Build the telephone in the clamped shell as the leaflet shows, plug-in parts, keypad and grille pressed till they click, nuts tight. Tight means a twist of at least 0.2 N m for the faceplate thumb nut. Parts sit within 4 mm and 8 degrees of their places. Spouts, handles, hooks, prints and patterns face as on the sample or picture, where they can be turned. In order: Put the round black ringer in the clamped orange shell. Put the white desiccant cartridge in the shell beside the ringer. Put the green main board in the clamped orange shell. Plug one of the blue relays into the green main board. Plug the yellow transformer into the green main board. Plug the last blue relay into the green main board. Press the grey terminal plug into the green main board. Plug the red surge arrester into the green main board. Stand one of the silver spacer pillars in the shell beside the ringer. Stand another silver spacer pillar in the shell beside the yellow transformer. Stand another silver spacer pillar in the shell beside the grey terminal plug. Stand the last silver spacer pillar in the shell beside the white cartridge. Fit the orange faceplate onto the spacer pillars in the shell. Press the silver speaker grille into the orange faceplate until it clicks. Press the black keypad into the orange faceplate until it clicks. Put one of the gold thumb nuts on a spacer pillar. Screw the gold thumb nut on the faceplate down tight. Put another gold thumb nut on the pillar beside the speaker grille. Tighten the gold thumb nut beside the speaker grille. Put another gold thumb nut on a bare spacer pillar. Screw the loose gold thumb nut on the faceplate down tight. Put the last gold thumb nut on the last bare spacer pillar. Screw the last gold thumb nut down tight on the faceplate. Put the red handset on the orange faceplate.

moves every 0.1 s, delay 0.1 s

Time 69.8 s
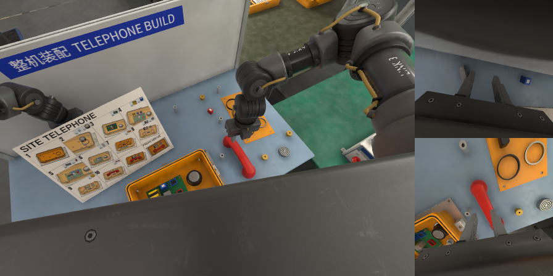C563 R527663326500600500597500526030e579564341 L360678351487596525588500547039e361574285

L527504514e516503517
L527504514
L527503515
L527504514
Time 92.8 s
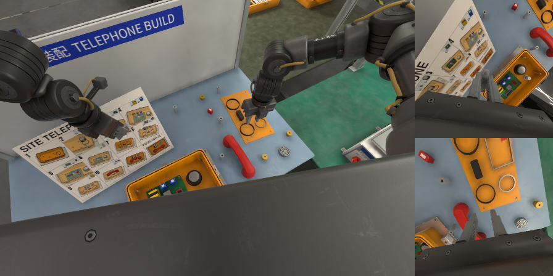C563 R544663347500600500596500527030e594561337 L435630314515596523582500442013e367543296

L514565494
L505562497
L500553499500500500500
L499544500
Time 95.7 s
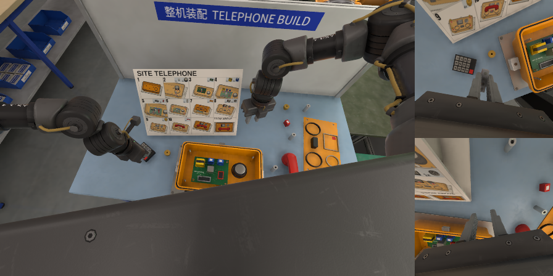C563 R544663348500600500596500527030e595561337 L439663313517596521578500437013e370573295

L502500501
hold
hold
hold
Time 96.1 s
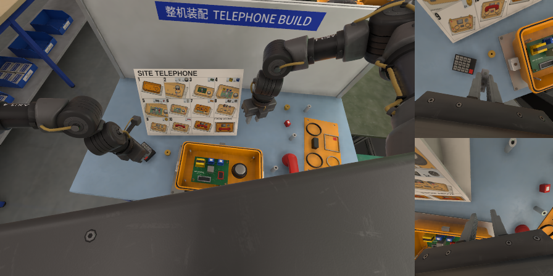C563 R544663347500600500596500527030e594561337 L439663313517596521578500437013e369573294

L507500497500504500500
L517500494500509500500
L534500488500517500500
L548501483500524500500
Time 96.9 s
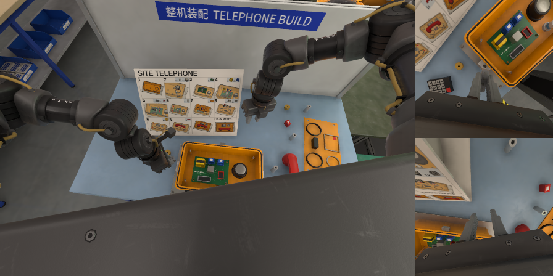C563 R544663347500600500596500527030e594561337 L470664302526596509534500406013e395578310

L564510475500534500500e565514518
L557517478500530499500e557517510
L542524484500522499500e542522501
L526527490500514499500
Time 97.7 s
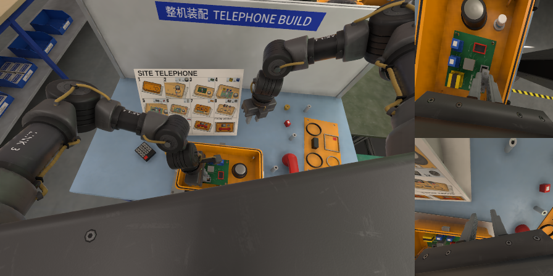C563 R544663347500600500596500527030e594561337 L495677292527596497488500401013e420590312

hold
hold
hold
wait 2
L501502500
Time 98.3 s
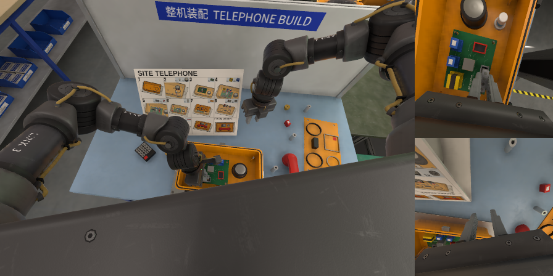C563 R544663347500600500596500527030e594561337 L495678292527596497488500401013e420591312

L502505500
L502508499500501500500
L501509500
L500510500
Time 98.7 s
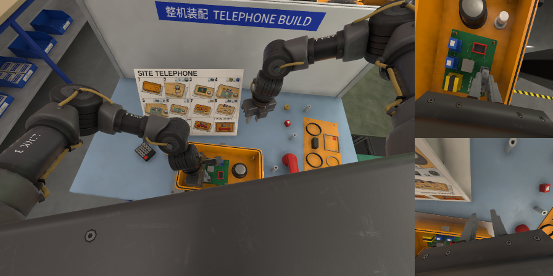C563 R544663347500600500596500527030e594561337 L495681292527596496488500401013e420593311

L500510500
L499510500
L499511500
hold
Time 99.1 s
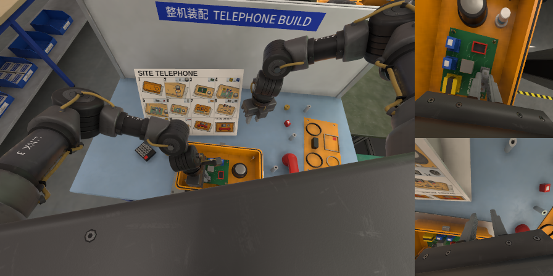C563 R544663347500600500596500527030e594561337 L496683293528596497488500401013e420594311

hold
L499504500
L499501500
L499500500
hold
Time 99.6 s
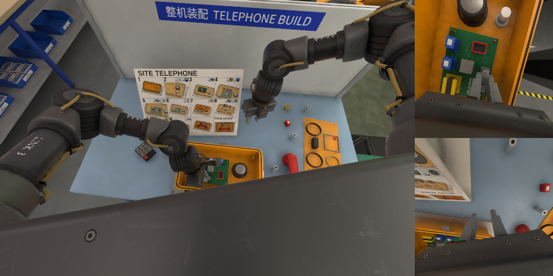C563 R544663347500600500596500527030e594561337 L495683292528596497488500401013e420594310

hold
L500500500500500500515
hold
hold
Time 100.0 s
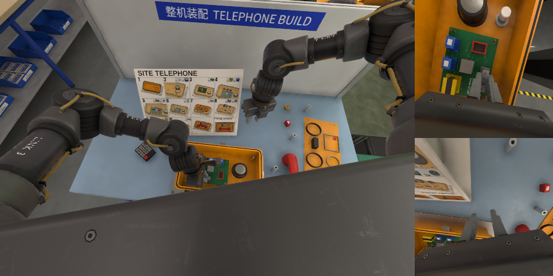C563 R544663347500600500596500527030e594561337 L495683293528596497487500401013e420594310

hold
hold
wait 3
R506502502 L499492499
R514504504 L498482500
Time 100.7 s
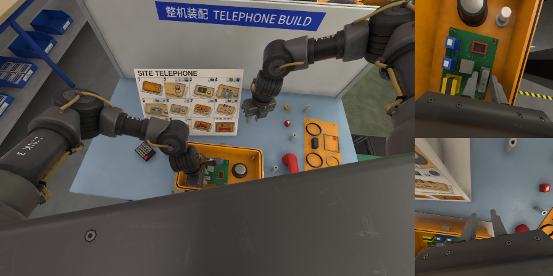C563 R544663347500600500596500527030e594561337 L495683292528596496487500401028e420594310

R527508507 L489468503501501502500e496472513
R538511509 L477461507501503504500e490461515
R550514513 L457465514501506507500e475457512
R558516515 L439476520501509509500e462461505
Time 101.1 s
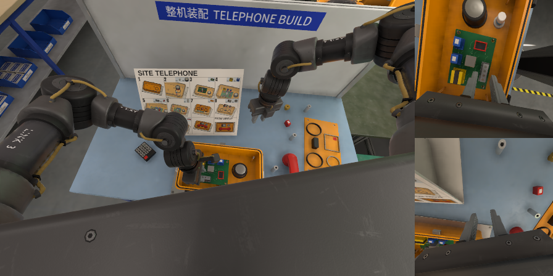C563 R555667350500600500596500527030e603562332 L489671294525597497485501401028e415581315

R561517516 L428486524502510510500e454465499
R561517517 L425491525502511510500
R556516516 L429493524502511510500
R551516513 L434495522502510509500
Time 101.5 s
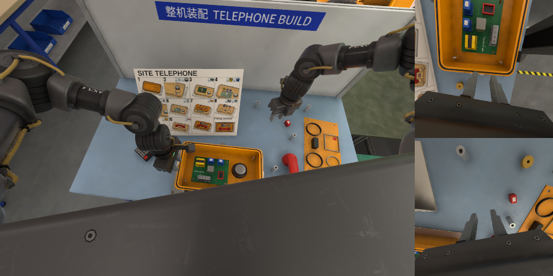C563 R578673357500600499596500527030e615564325 L463665303512599497472501404028e398569313

R542514511501500500500 L443495519503508508500
R532512509 L454496515503506506500
R518512505 L468497510502505505500
R508511502 L479498506
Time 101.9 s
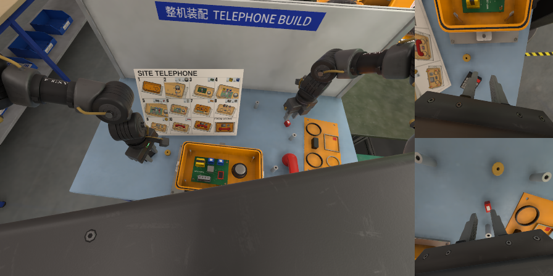C563 R592678360500600500596500527030e617566323 L443663310503600500463501407028e388565310

R501507500 L490499504e497494499
R500503500 L496500502500500501500
hold
hold
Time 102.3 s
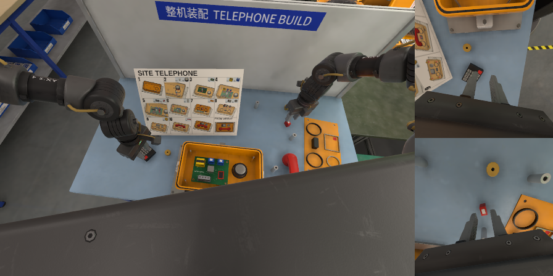C563 R594681361500600500596500527030e617568323 L438663312500600500460500408028e386562309

hold
hold
hold
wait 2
R499503499
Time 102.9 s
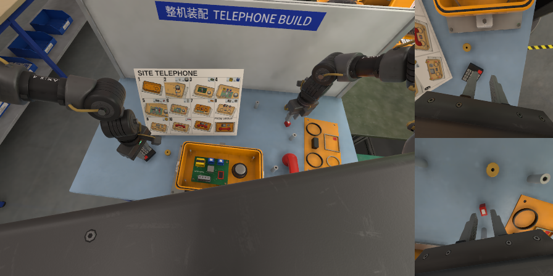C563 R594681361500600500596500527030e617568323 L438663311500600500460500408028e386562309

R498507498500499500500
R498513498
R499517498
R500518499
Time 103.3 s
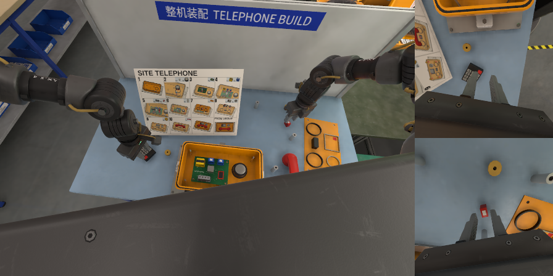C563 R594685360500600500596500528030e616571323 L438663311500600500460500408028e386562309

R500515500
R500511500
R500507500
hold
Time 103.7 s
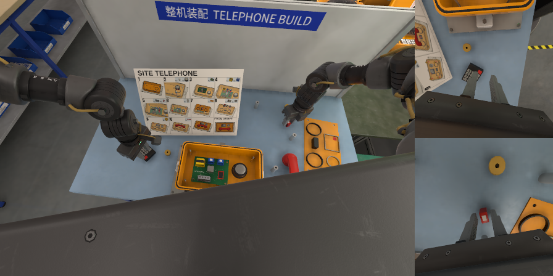C563 R594690360500600500596500528030e614574324 L438663311500600500460500408028e386562309

hold
R500500500
hold
hold
R500500500500500499477
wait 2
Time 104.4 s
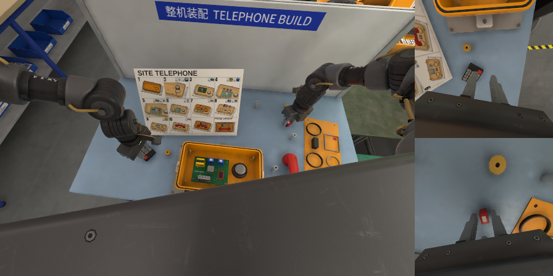C563 R594691360500600500596500528020e613574324 L438663311500600500460500408028e386562309

hold
hold
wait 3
R499492499e502491501
R498482498
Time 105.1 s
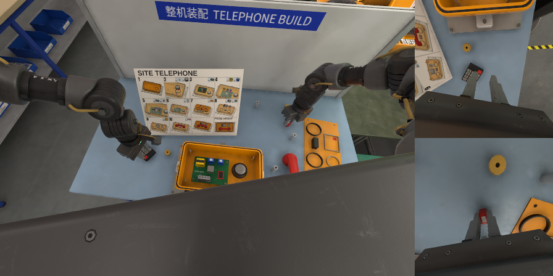C563 R594690360501600500596499528015e613574324 L438663311500600500460500408028e386562309

R492467493500501500500
R483457486500503500500
R468454476500505500500
R457460466499506500500
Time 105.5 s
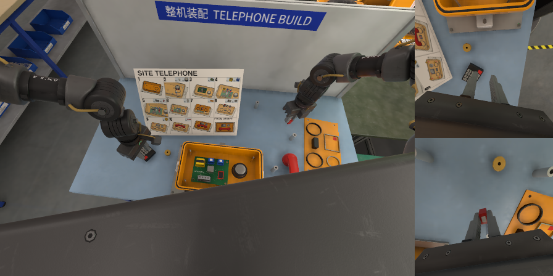C563 R588675356501600501597499524015e619564322 L438663311500600500460500408028e386562309

R448469459499507500500
R443478456499507500500e485494512
R441487455499508500500e473500519
R441492454499508500500e465504523
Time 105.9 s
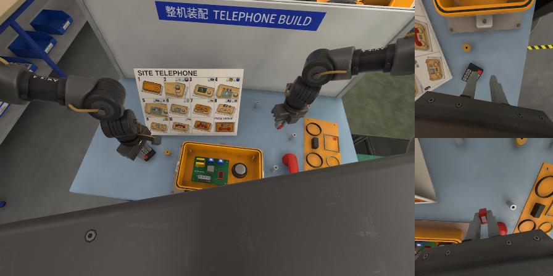C563 R570666342501600501599499517015e617561324 L438663312500600500460500408028e386562309

R441497453499508500500e458510525
R442499454500508500500
R441500454500509500500
R441501454500509500500
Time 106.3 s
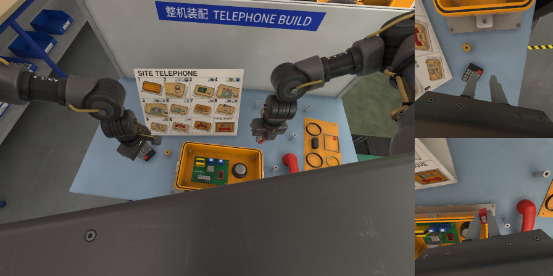C563 R545665322501600501600499504015e595566335 L438663311500600500460500408028e386562309

R440502454499509500500e421518519
R442504454499508500500e416518512
R445509457500508500500e418521504
R452516461500507500500e428526495
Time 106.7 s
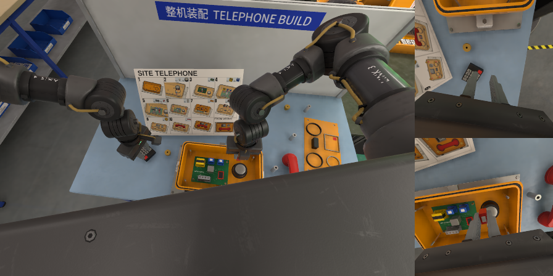C563 R522667304501600500600499494015e564573341 L438663311500600500460500408028e386562309

R465524472500505500500e450529490
R477529481500503501500e472529489
R490526491500502501500
R497519497
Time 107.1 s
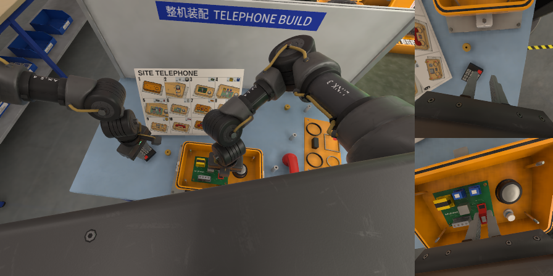C563 R512676296501600500599499488015e550584337 L438663312500600500460500408028e386562309

R500512500
hold
R500502500
R500501500
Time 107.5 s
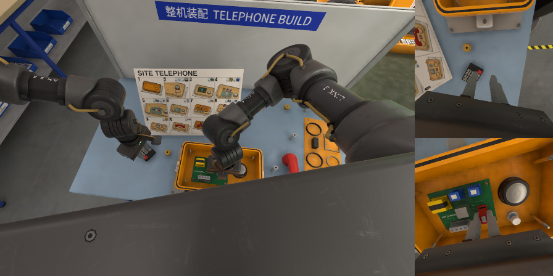C563 R511679296500600500599500488015e551586336 L438663312500600500460500408028e386562309

hold
hold
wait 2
R499501500
R499503500500499500500
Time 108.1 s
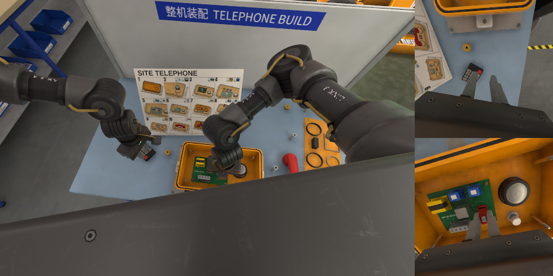C563 R511679296500600500599500488015e551587336 L438663311500600500460500408028e386562309

R499506499
R500507499
R500509500
R500510501
